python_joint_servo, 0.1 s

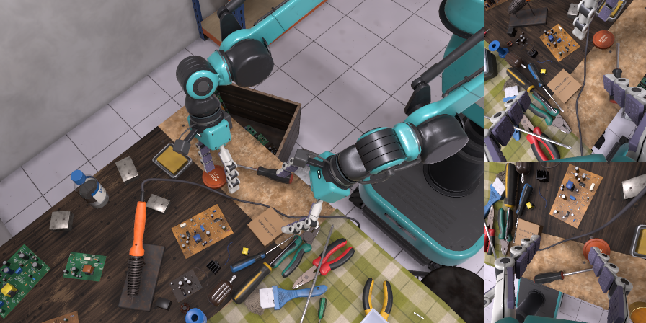R joints 17 64 115 20 85 -16, 762 -315 110, 18 30 -94, -1 -95 -30, 83. L joints -24 50 135 13 52 -21, 713 -168 127, 49 -41 -77, -64 -77 0, 116. Torso joints 134. Camera 966 78 987, -26 -39 -88, -73 67 -8
right.servo_j([0.301, 1.111, 1.998, 0.346, 1.482, -0.280])
right.gripper.move(0.083)
left.servo_j([-0.410, 0.878, 2.359, 0.231, 0.902, -0.369])
left.gripper.move(0.116)
torso.move(0.134)

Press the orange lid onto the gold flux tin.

right.servo_j([0.304, 1.101, 2.033, 0.245, 1.462, -0.449])
left.gripper.move(0.115)
